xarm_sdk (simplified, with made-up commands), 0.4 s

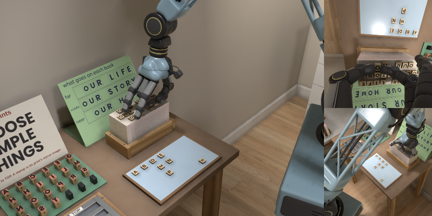R 663 -121 923, 4 14 -99, 28 95 14, 9, tips 0 -18 158, 30 105 171, 0 15 160, -30 106 170. Camera 131 787 1608, 40 -73 -56, -88 -47 -2
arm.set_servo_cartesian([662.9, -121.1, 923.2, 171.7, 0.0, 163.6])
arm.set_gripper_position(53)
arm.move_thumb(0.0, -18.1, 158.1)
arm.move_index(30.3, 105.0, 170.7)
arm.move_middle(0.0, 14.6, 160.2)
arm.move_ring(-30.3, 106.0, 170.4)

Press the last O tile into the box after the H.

arm.set_servo_cartesian([663.0, -120.5, 913.8, 171.8, 0.1, 163.6])
arm.set_gripper_position(46)
arm.move_thumb(0.0, -18.1, 157.9)
arm.move_middle(0.0, 14.8, 159.9)
arm.move_ring(-30.3, 106.1, 170.3)
